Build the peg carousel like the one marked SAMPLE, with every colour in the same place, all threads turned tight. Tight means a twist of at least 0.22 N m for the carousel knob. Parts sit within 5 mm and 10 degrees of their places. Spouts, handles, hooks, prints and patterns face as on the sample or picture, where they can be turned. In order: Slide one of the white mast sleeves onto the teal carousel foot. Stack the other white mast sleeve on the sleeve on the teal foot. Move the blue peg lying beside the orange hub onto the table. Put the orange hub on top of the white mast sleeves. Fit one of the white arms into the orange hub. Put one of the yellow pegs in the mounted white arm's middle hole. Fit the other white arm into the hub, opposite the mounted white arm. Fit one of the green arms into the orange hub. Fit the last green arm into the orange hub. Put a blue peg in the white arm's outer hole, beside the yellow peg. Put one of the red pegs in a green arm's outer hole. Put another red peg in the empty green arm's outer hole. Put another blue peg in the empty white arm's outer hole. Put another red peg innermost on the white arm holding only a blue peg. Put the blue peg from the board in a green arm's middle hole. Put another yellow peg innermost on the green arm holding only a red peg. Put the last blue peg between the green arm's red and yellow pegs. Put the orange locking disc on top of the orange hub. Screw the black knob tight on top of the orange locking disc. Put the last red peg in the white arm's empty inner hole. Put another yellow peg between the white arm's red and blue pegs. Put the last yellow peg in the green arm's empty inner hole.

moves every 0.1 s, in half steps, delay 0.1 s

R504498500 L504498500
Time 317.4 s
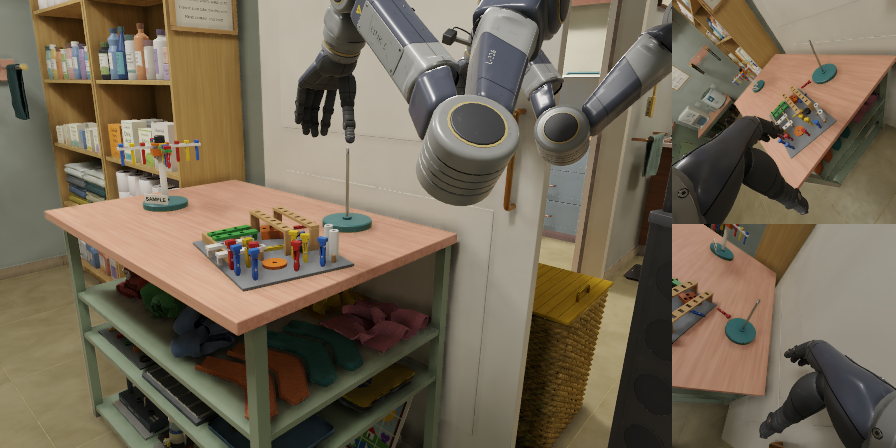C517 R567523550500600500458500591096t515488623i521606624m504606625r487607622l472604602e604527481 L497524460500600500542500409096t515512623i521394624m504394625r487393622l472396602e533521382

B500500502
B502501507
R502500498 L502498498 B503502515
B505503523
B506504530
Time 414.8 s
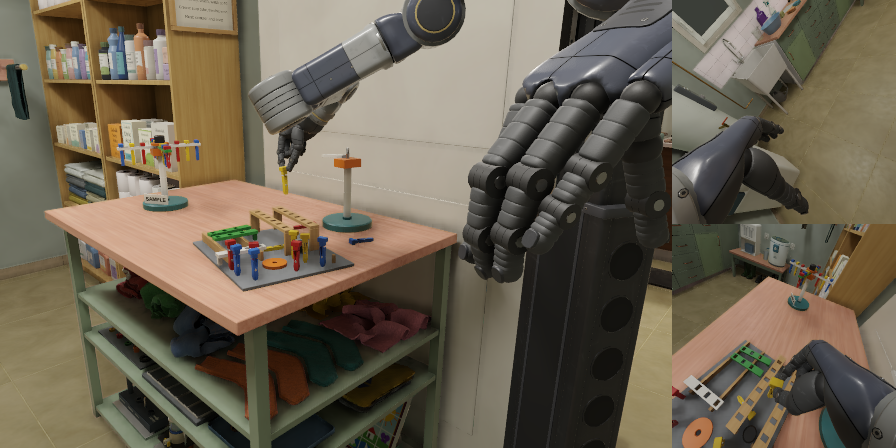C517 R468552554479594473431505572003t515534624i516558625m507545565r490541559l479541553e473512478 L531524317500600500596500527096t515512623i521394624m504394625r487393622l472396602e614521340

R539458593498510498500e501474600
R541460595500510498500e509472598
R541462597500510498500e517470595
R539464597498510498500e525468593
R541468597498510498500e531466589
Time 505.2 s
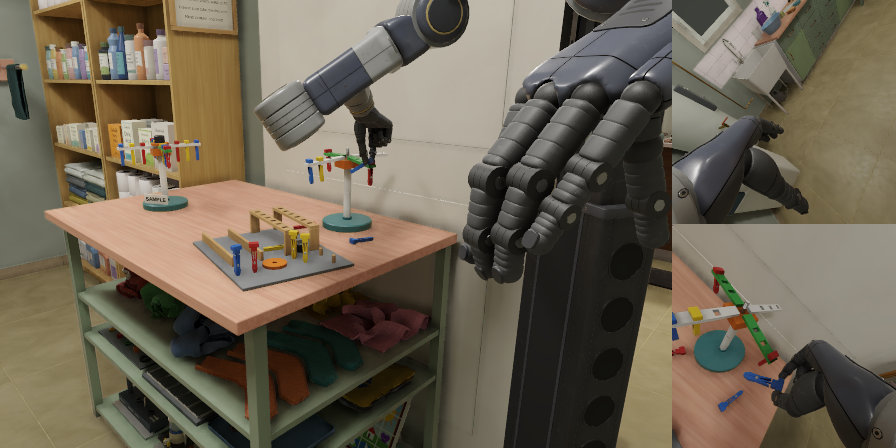C517 R519546558508600503550494586009t515529625i516562626m506544570r490540561l479539556e477516466 L531524317500600500596500527096t515512623i521394624m504394625r487393622l472396602e614521339

R510458552489474478500e480482571
R510462550489474476500
R510468550491474476500
R510474550493474476500
R510480550497474474500
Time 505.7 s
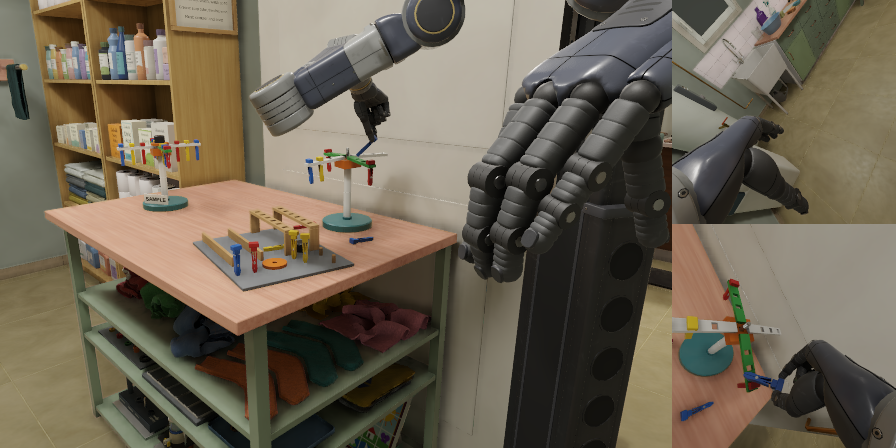C517 R522536571527596497529495596009t515529625i516562626m506544570r490540561l479539556e474513481 L531524317500600500596500527096t515512623i521394624m504394625r487393622l472396602e614521339

R508486548499474474500t501505499m500500499r500501499l500501499
R507492546501476474500
R509498546501476476500
R509500546503474476500
R509502544503474476500e514520510
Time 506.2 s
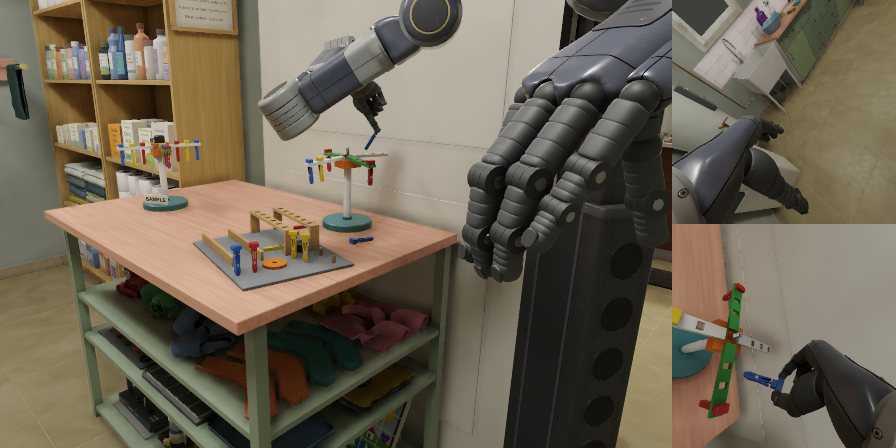C517 R525532584550586504503494600009t515529625i516561626m506544569r490541561l478540555e476517489 L531524317500600500596500527096t515512623i521394624m504394625r487393622l472396602e614521339

R507502542503474474500
R509502542505476474500
R509502544505474476500
R511504544503474476500
R511504544503476474500
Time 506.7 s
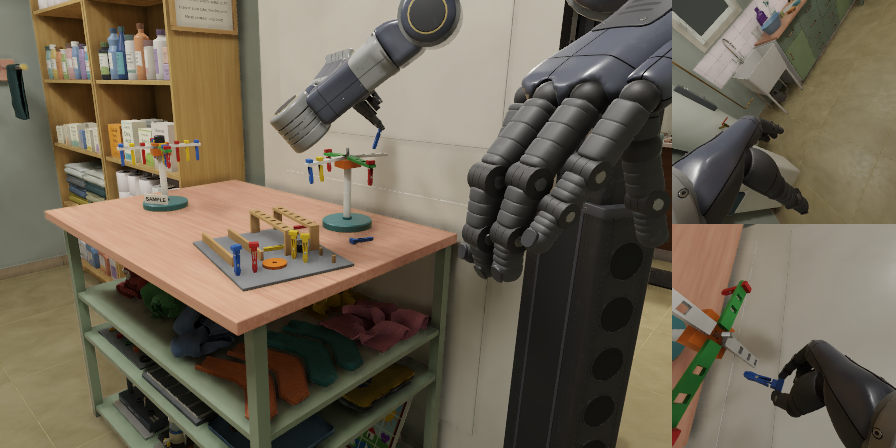C517 R528532597567571521477493597009t515529625i516561626m506544569r490541561l478540555e482523492 L531524317500600500596500527096t515512623i521394624m504394625r487393622l472396602e614521339

R509504542503476476500
R511502540503476478500
R509504538503478480500
R507514526504486486500
R504520512502492492500e512512498
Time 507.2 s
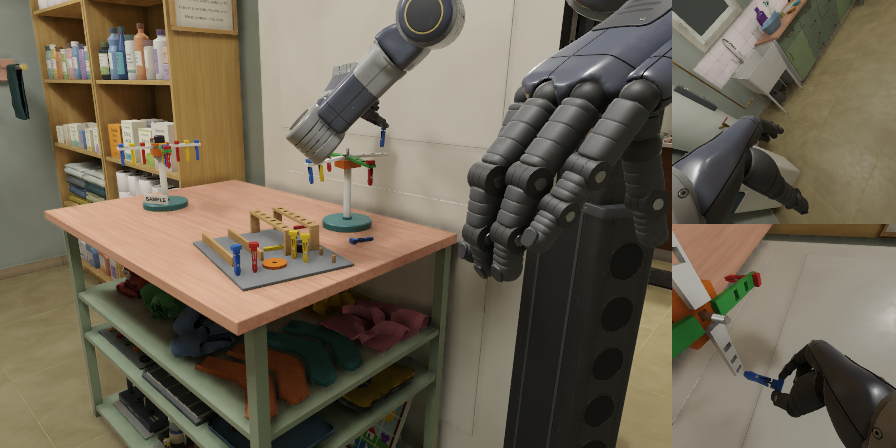C517 R531533609575553539455499589009t515529625i516561626m506544569r490541561l478540555e490530497 L531523317500600500596500527096t515512623i521394624m504394625r487393622l472396602e614521339

R504514504
hold
hold
hold
R500506500502498502500
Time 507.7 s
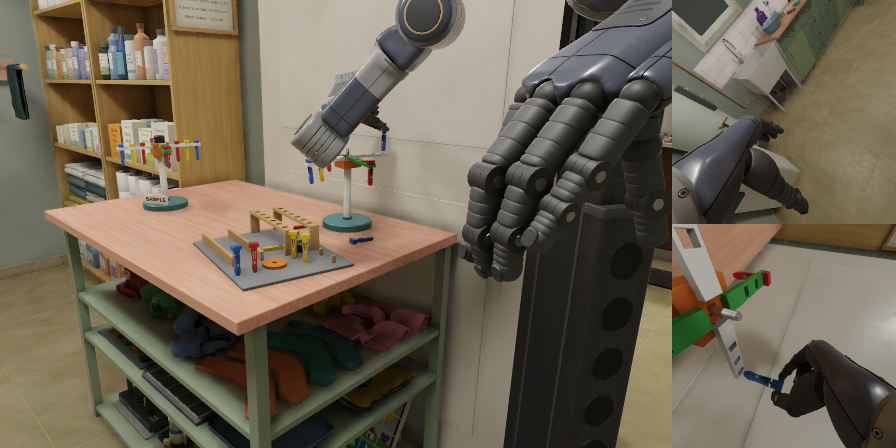C517 R531536610575552541452500588009t515529625i516561626m506544569r490541561l478540555e490531496 L531524317500600500596500527096t515512623i521394624m504394625r487393622l472396602e614521339

R498510498
R500512498
R500514500
R500524500
R500536500
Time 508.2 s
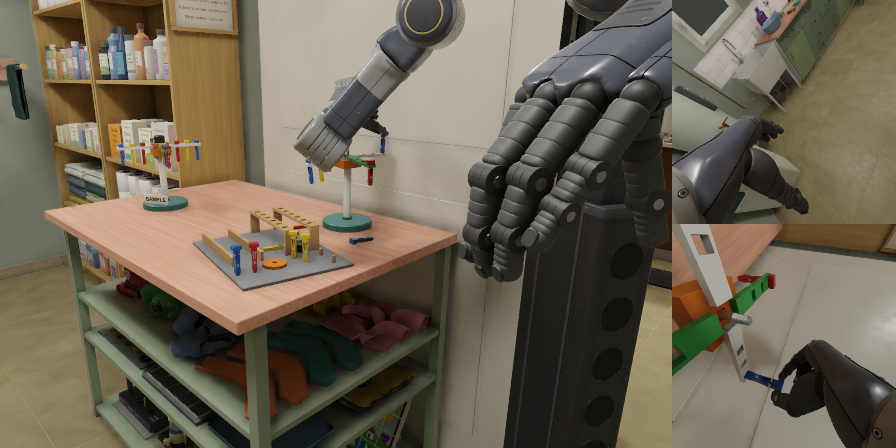C517 R530540610575552542452499588009t515529625i516561626m506544569r490541561l478540555e492533494 L531524317500600500596500527096t515512623i521394624m504394625r487393622l472396602e614521339

R502548500
R502554500
R500544500
R500528500e504504494
Re498500496
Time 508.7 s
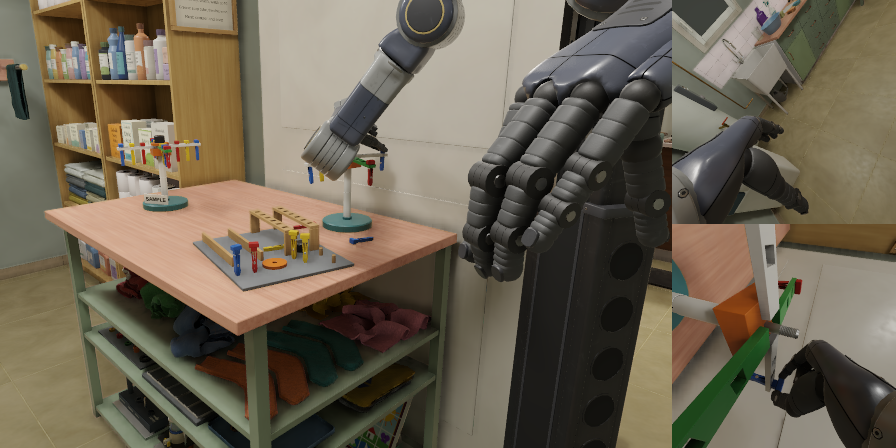C517 R530552610575552542452499588009t515529625i516561626m506544569r490541561l478540555e495536492 L531523317500600500596500527096t515512623i521394624m504394625r487393622l472396602e614521339

R502502500
hold
hold
Rt501503499i500498499
Rt499500500i500499500
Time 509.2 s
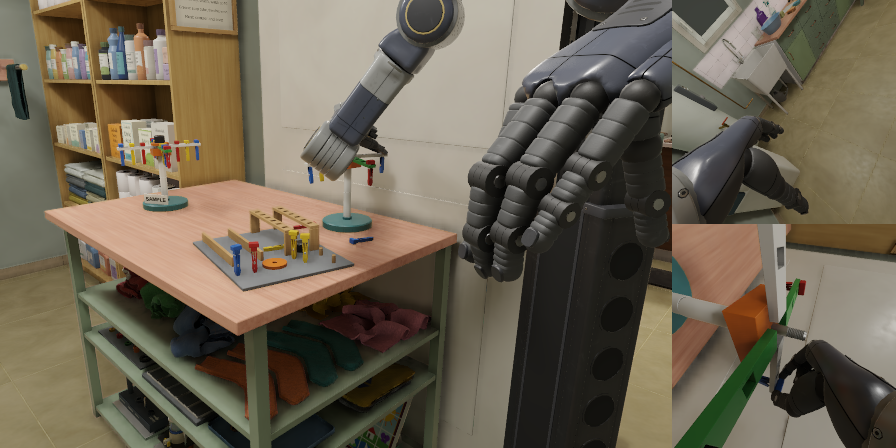C517 R530552610575552542452499588009t516529625i516562626m506544569r490541561l478540555e495536492 L531523317500600500596500527096t515512623i521394624m504394625r487393622l472396602e614521339

Rt500498500i500501500
Rt500497500i500503500
Rt500496500i499504500
Rt500496500i500507500m500500501r500500501l500500501
Rt500499500i500505500m500500502r500500502l500499502
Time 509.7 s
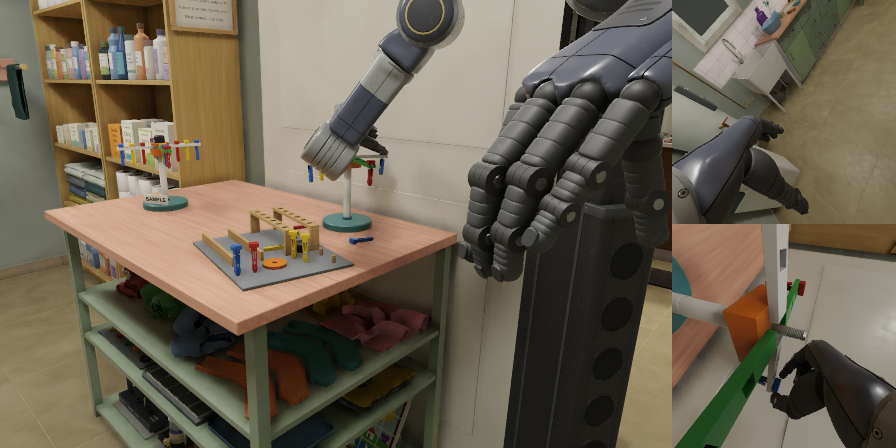C517 R530552610575552542452499588016t515524625i515567626m506544569r490541561l478540555e495536492 L531524317500600500596500527096t515512623i521394624m504394625r487393622l472396602e614521339

Rt500501500m500500502l501498503
Ri500500499m500500502r500500502l501499503
Rm500500502r500500502
R498498498m500500502r500500502
R490492494m500500502l500500501
R484480491m500500502r500499501
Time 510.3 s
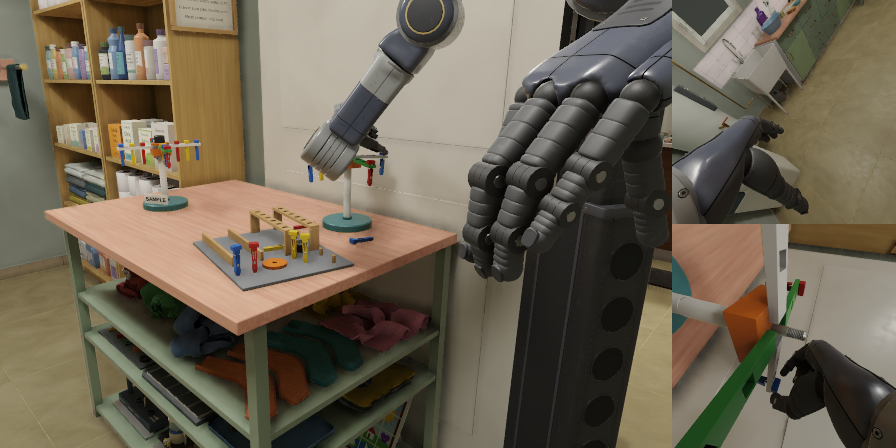C517 R530552610575552542452499588016t515525625i516569625m506543573r490541565l479539559e495536491 L531523317500600500596500527096t515512623i521394624m504394625r487393622l472396602e614521339

R482468489r500499501
R486464490
R496468496
R502480500
hold
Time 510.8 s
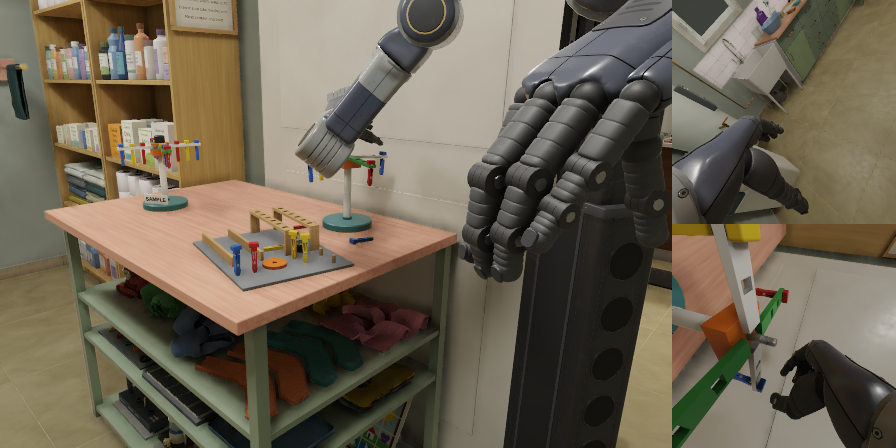C517 R526544608575552542452499587016t515525625i516569625m506543574r490540566l479539559e492534490 L531524317500600500596500527096t515512623i521394624m504394625r487393622l472396602e614521339

hold
hold
R494498486498500504500t500503500i500497501
R483496471496502508500t500504499i500498500e489494476
R466494449494504512500t500506499i500496499m500500497r500500498l500501498e483490461
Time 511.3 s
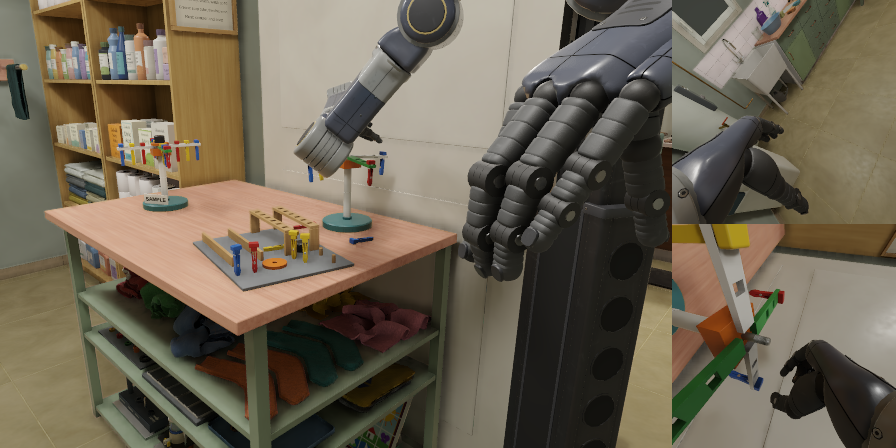C517 R524543605573554541452498588013t515527624i516567626m506543574r490540566l479539559e491533488 L531523317500600500596500527096t515512623i521394624m504394625r487393622l472396602e614521339

R454492429493504518500t500502499i500497499m499500500r499500500l501500500e482490447
R447490418489506520500t500503500i500496500m500500499r500500499l500500499
R445488412487508522500i500497500m500500498r500501498l500500498
R445490410489508522500t499497501i499502501m500500501r500500501l500500501
R445492410489508522500t499497501
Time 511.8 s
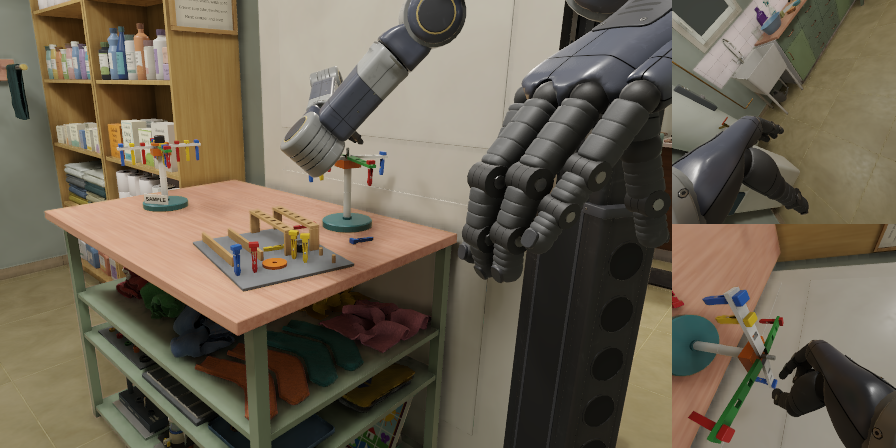C517 R510541585564569533456498590007t515531624i516563625m506543572r490541564l478539557e488531475 L531524317500600500596500527096t515512623i521394624m504394625r487393622l472396602e614521339

R445496410487508524500r500500502e490472432
R443500410487508524500t500499500e494470430
R443508412487508522500e506478430
R445516412489506522500e518484431
R445524414489506522500e526486431
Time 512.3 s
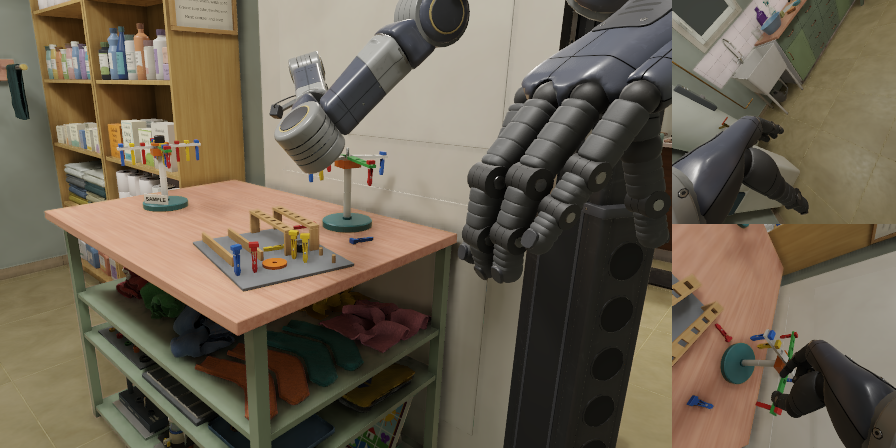C517 R492543557547586521463498593012t515528625i515566626m506543574r490540566l479539560e489525452 L531524317500600500596500527096t515512623i521394624m504394625r487393622l472396602e614521339

R447530416489508522500e532488435
R449538418491508522500e542492439
R449544420491506522500e548496442
R449550424491504520500e550498448
R452554426493506520500e551498454
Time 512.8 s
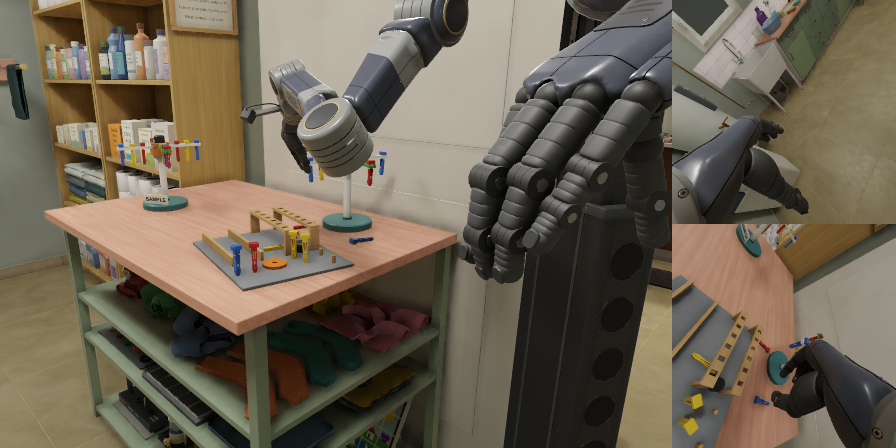C517 R476555534529595511469498595012t515528625i515566626m506543574r490540566l479539560e501523435 L531524317500600500596500527096t515512623i521394624m504394625r487393622l472396602e614521339

R454558425493506520500e551498460
R454558425491506522500e549496466
R454558425491506522500e545496471
R454558427493506520500
R454554431493506518500
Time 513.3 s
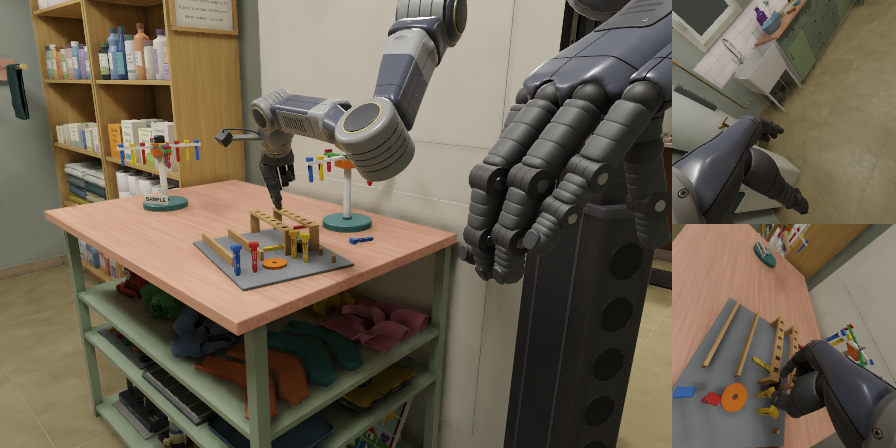C517 R462571512511599504474499597012t515528625i515566626m506543574r490540566l479539560e514523426 L531524317500600500596500527096t515512623i521394624m504394625r487393622l472396602e614521339

R460548437495504518500
R470538453494504514500
R481524473496502508500
R492510488498502504500
hold
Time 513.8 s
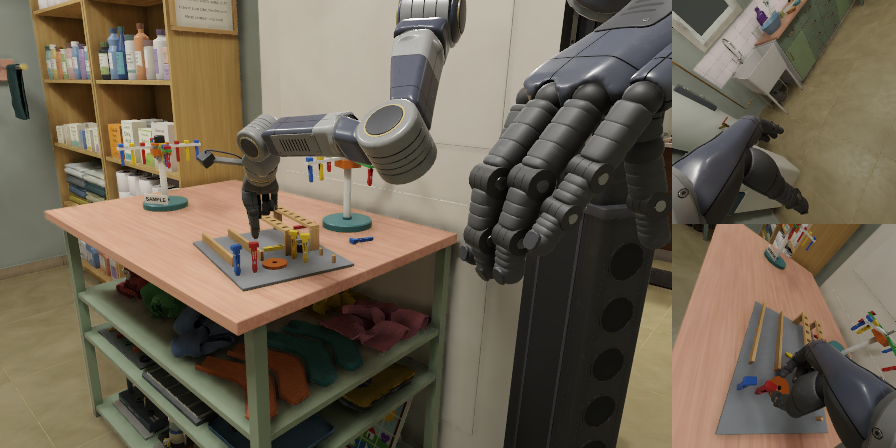C517 R454580501500600500478500597012t515528625i515566626m506543574r490540566l479539560e520523424 L531524317500600500596500527096t515512623i521394624m504394625r487393622l472396602e614521339

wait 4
R500500504
hold
hold
hold
R500512504500498500500
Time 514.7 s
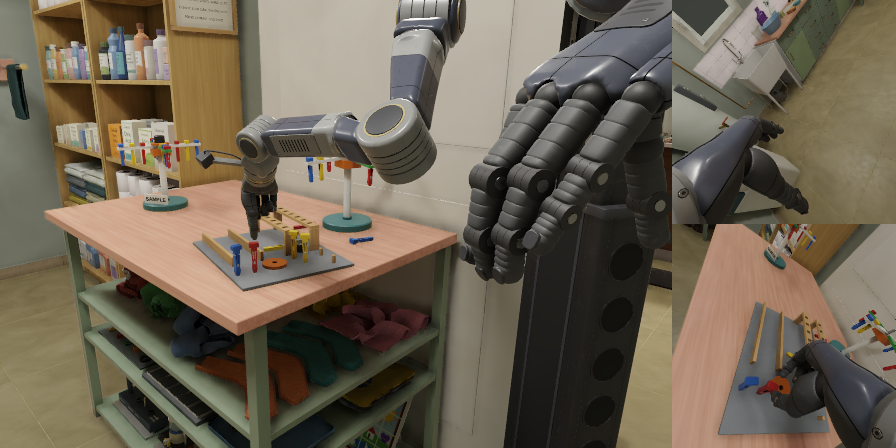C517 R454580501500600500478500598012t515528625i515566626m506543574r490540566l479539560e519523424 L531524317500600500596500527096t515512623i521394624m504394625r487393622l472396602e614521339

R500524506
R500530504498498500500
R500528502
R502516502
R502506502
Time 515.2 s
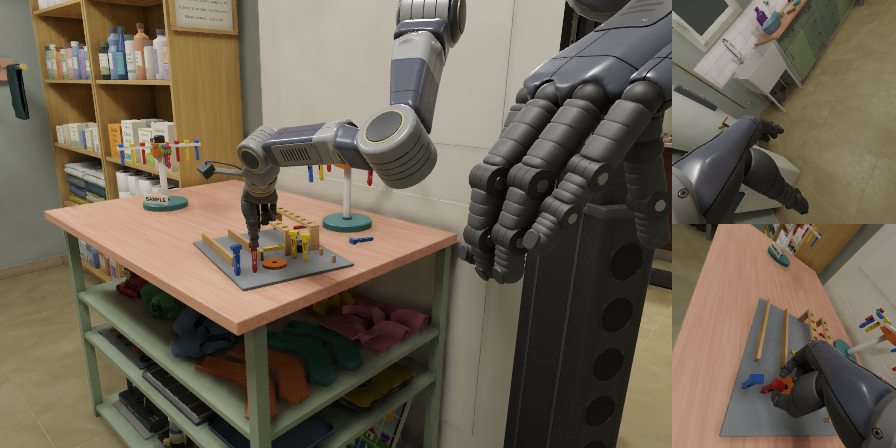C517 R454586501500600500476500597012t515528625i515566626m506543574r490540566l479539560e520526426 L531524317500600500596500527096t515512623i521394624m504394625r487393622l472396602e614521339

hold
hold
Rt500505500i500494500
Rt500506500i500493500
Ri501493500
Rt500505500i501495500
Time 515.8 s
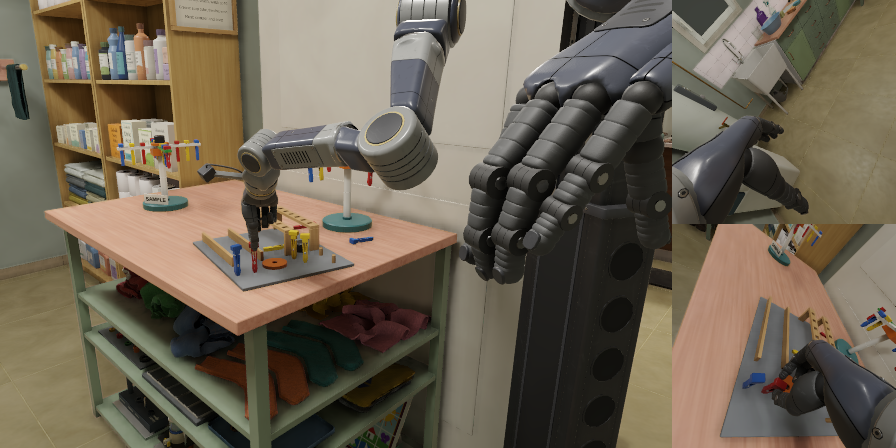C517 R454586501500600500476500597006t515532625i515562626m506543574r490540566l479539560e520526426 L531524317500600500596500527096t515512623i521394624m504394625r487393622l472396602e614521339

Rt500501499i500496499
Rt501505498i501493497m500500499r500500499l500500499
R502498502t501507498i501492497m500500497r500500497l501500497
R502484502t501508498
R504470508500502500500m500500497r500500497l501500497e492486490
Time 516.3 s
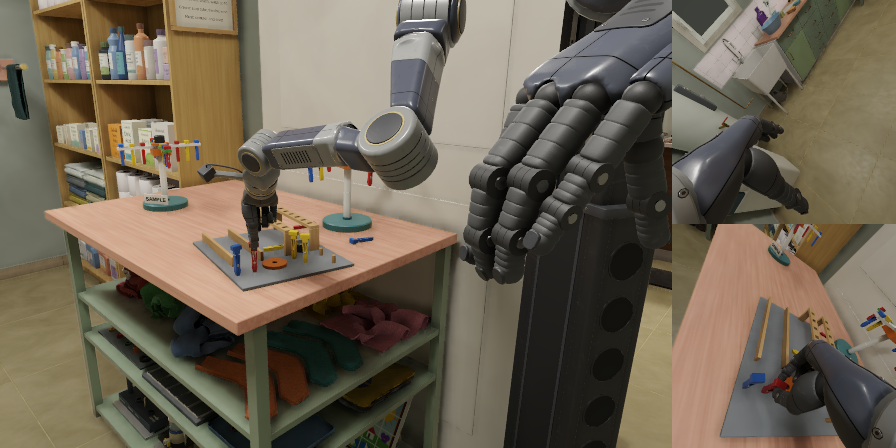C517 R454586501500600500476500597003t515533624i516557625m506544572r490540564l479539558e520525425 L531524317500600500596500527096t515512623i521394624m504394625r487393622l472396602e614521339

R517456527500510500500m500500497r500500497e482482493
R532446551500518500500m500500497r500500497l500500498e472484497
R540438567498522500500
R544436573498524500500t501507498m500500497r500501498l500501498
R544434573500526500500
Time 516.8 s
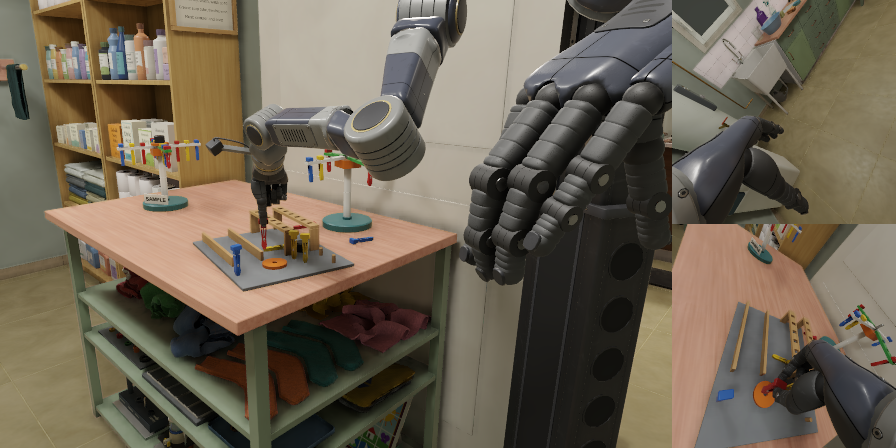C517 R461571513500600499490501599003t515533624i516558625m506544568r490540560l479539554e511521426 L531524317500600500596500527096t515512623i521394624m504394625r487393622l472396602e614521339

R546434573500526500500
R546434573498526500500r499501499l500501499
R546434573498526500500e423474539
R544434573500526500500e423470547
R546436575500526500500e424470557
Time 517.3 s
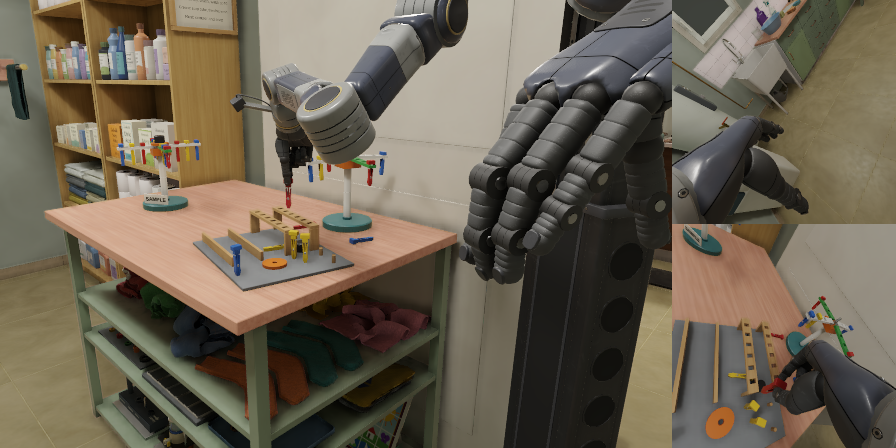C517 R473553532499600498515502599003t515533624i516558625m506544566r490542558l478541553e492515435 L531524317500600500596500527096t515512623i521394624m504394625r487393622l472396602e614521339

R549442576498528500500
R551446580498528500500
R551452582500528500500
R553458584500530502500
R555464586500532502500e453466600
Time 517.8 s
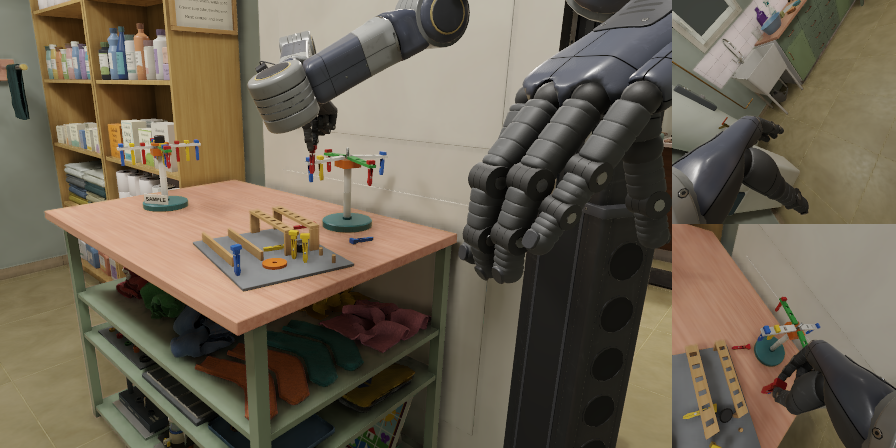C517 R487538553498600497541503591003t515533624i516558625m506544566r490542558l478541553e473506459 L531524317500600500596500527096t515512623i521394624m504394625r487393622l472396602e614521339

R557470588500532500500e463466605
R557478588500532500500e478474609
R559484590500532502500e488476610
R559488590500532502500
R559490590500532500500
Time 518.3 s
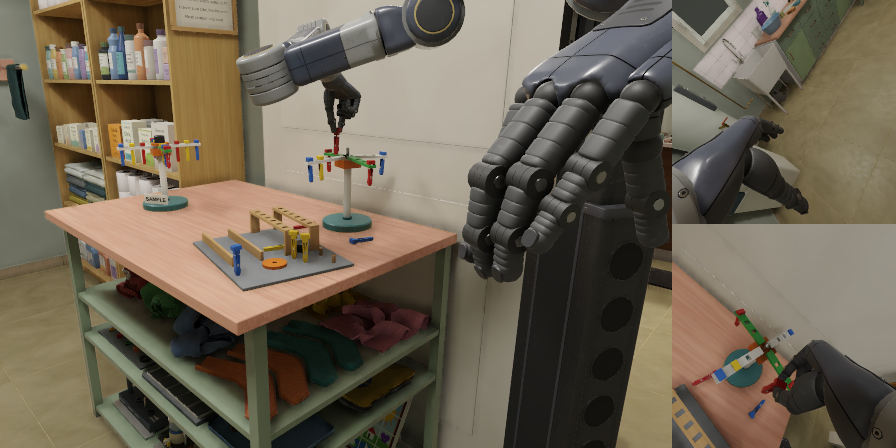C517 R502531577496600496566505575003t515533624i516558625m506544566r490542558l478541553e468498489 L531524317500600500596500527096t515512623i521394624m504394625r487393622l472396602e614521339

R559492590500534500500
R557494588500532502500
R553502580500530502500e533478595
R546512569500526502500
R529522541500514500500
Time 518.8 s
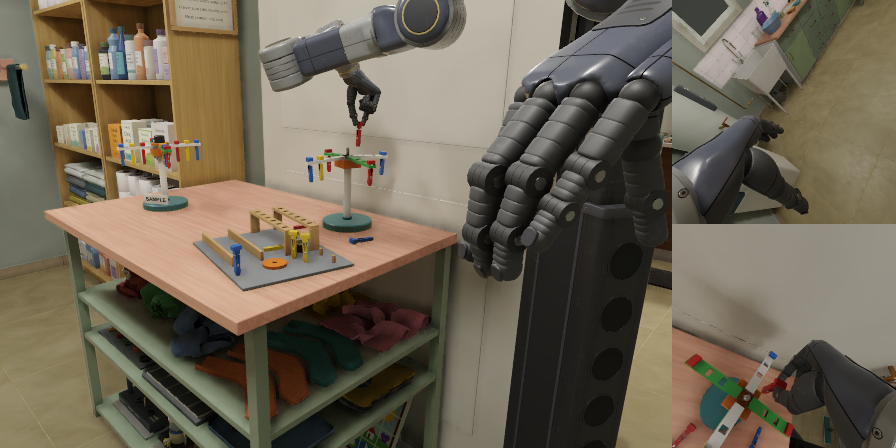C517 R517531601494600497585507552003t515533624i516558625m506544566r490542558l478541553e476493517 L531523317500600500596500527096t515512623i521394624m504394625r487393622l472396602e614521339

R513528516500506500500
R502518502
R500506498502500500500
hold
hold
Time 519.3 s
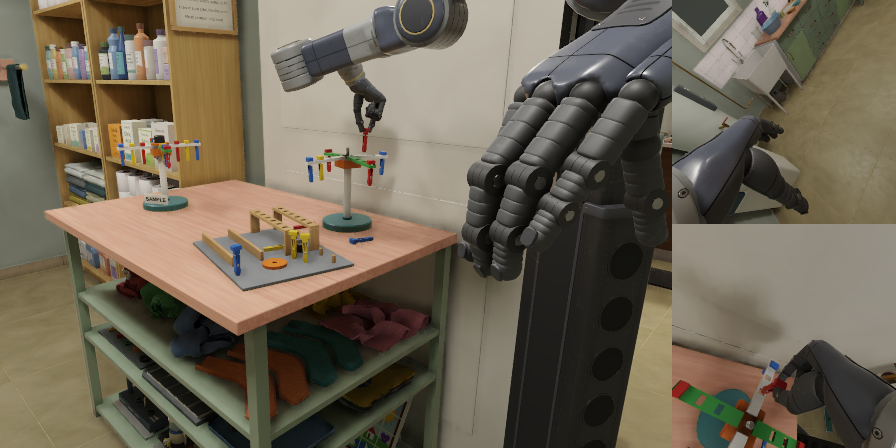C517 R519535604494600497588506547003t515533624i516558625m506544566r490542558l478541553e478496518 L531524317500600500596500527096t515512623i521394624m504394625r487393622l472396602e614521339

R504498500
hold
R504498498
R504498496
hold
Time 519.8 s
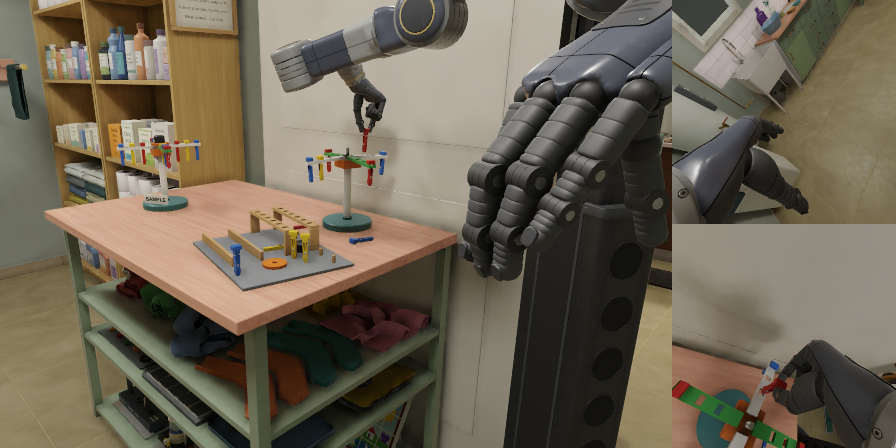C517 R520535604494600497588506547003t515533624i516558625m506544566r490542558l478541553e478496518 L531523317500600500596500527096t515512623i521394624m504394625r487393622l472396602e614521339

hold
hold
R502506500
R502512500
R502514498
R502514498
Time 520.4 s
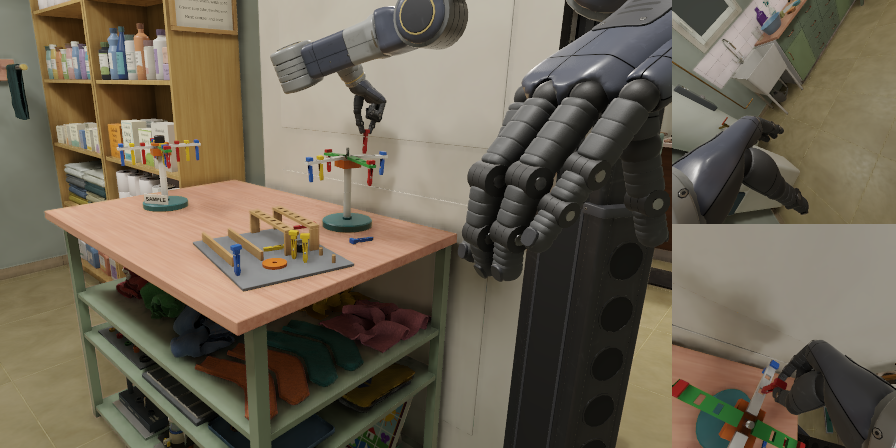C517 R520537604494600497588506547003t515533624i516558625m506544566r490542558l478541553e478496518 L531523317500600500596500527096t515512623i521394624m504394625r487393622l472396602e614521339

R502522500
R500532500500498500500
R500544498
R498550498e504518494
R500540498
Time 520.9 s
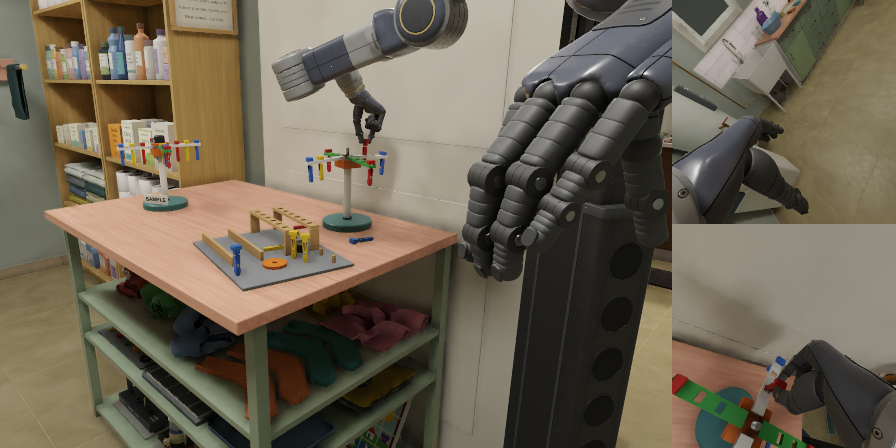C517 R519546604495600497587506548003t515533624i516558625m506544566r490542558l478541553e479502516 L531523317500600500596500527096t515512623i521394624m504394625r487393622l472396602e614521339

R500524498
R502512498
hold
R502498500
hold
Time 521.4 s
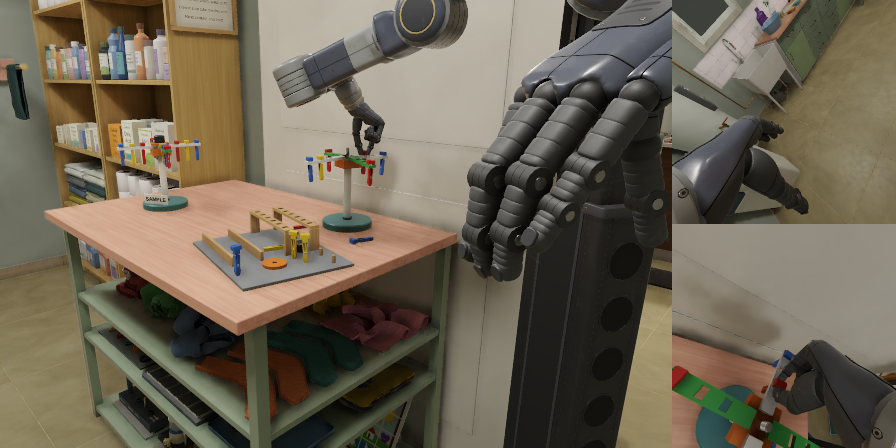C517 R519551603494600497587506548003t515533624i516558625m506544566r490542558l478541553e479503516 L531523317500600500596500527096t515512623i521394624m504394625r487393622l472396602e614521339

hold
hold
R502500500
R500500500
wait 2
Rt501505499i501495499
Rt500502500i500498500
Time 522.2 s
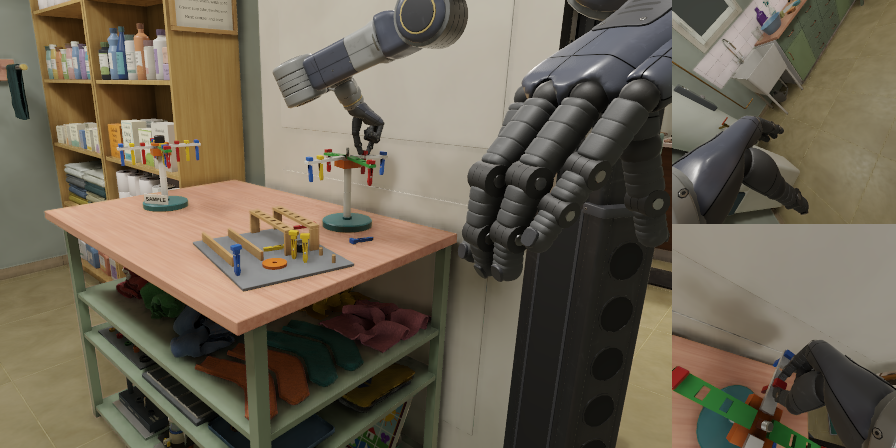C517 R519551604495600497587506548003t515533624i516558626m506544566r490542558l478541553e479503516 L531523317500600500596500527096t515512623i521394624m504394625r487393622l472396602e614521339

Rt500499500i500501500
Rt500498500i500502500
Rt500497499i500503499
Rt500496500i499504500
Rt500492500i499511500m500499503r500500502l500499502
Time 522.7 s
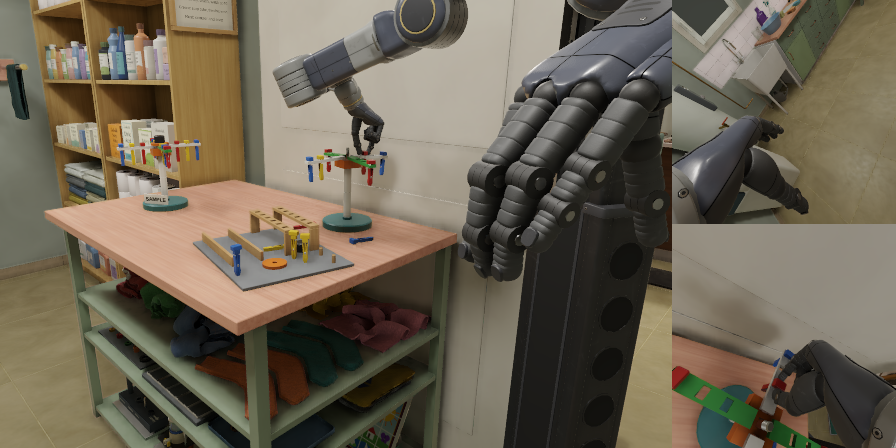C517 R519551604494600497587506548008t515530624i516561625m506544566r490542558l478541553e479503516 L531523317500600500596500527096t515512623i521394624m504394625r487393622l472396602e614521339

Rt500494500i499509500m500498504r500500504l500499504
Ri500507500m500498504
Ri500502500m500500502r500500503l500500503
R502496500m500500502r500500502
R504484500i500499500r500500502l500500502
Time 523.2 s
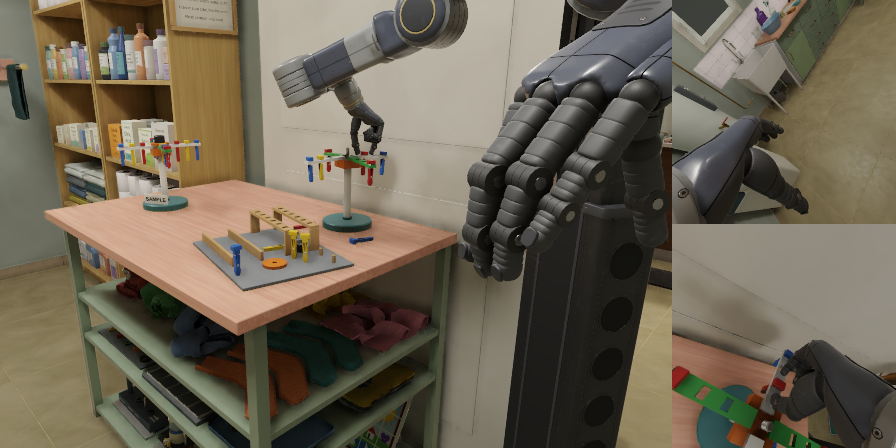C517 R519551604494600497587506548017t515524624i515570626m506542571r490541563l478540557e479503516 L531523317500600500596500527096t515512623i521394624m504394625r487393622l472396602e614521339

R504468500m500500502r500500502l501500501
R500450494m500501502
R493444484r500499501l501499501
R473468455502498502500m500501501e473492455
R452498426504496502500m500501501r500499501e463510415
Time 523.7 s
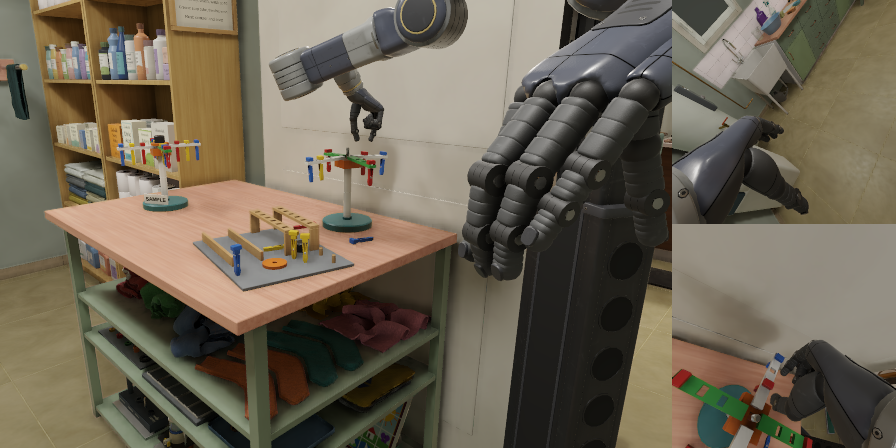C517 R516541599494600498587507549018t515524624i515570626m506543573r490541565l479539559e476499512 L531523318500600500596500527096t515512623i521394624m504394625r487393622l472396602e614521339

R443512410506494502500e469524395
R441516408506494502500e478528391
R441516408506494502500e488526386
R443516410504494502500
R445518412504494504500
